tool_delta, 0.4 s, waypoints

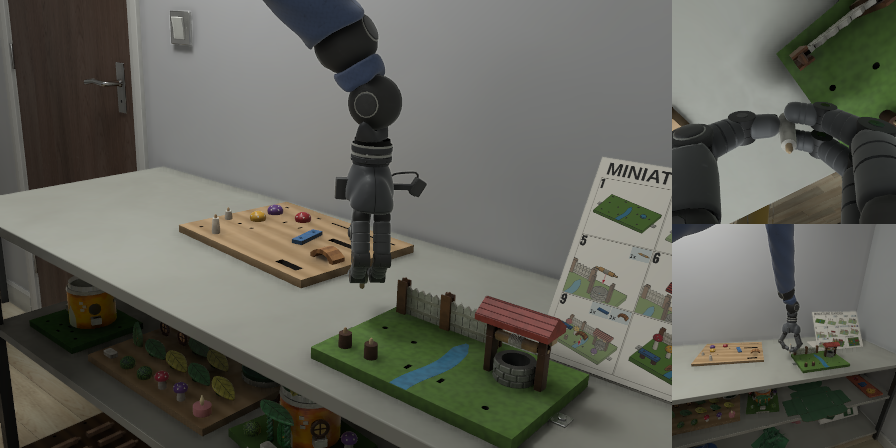R 50 402 1015, -3 100 -1, 12 -1 -99, 3, tips 0 -15 158, 15 10 160, -15 12 160. Base. Camera 475, 1 30 95, 100 -2 0

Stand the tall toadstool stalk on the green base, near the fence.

R522554502499500499497t500504498i500498499m500494496 B500500500
